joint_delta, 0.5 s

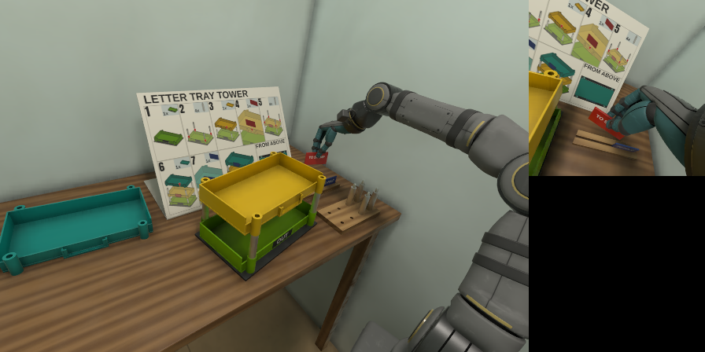R joints 100 27 78 84 -14 52 7, 472 -259 147, 13 26 -96, 87 -49 -2, 0, tips 12 33 104, 20 44 105, 5 44 106. Torso joints 326. Camera 172 360 450, 52 -68 -51, -75 -66 12

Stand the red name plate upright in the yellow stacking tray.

R421378434421516665706500t502513495i498493497m500493497
